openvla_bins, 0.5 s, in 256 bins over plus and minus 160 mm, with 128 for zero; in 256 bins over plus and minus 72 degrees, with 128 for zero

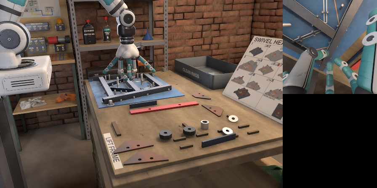R -57 -78 1070, 3 94 35, -3 35 -94, 20, tips 0 -18 146, 113 -36 129, 11 15 147, -11 15 146, -113 -36 129. Base. Camera 394, -4 -94 -33

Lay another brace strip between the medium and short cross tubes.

167 166 67 126 106 113 34 128 128 128 128 128 128 128 128 128 128 128 128 128 128 128 128 128 128
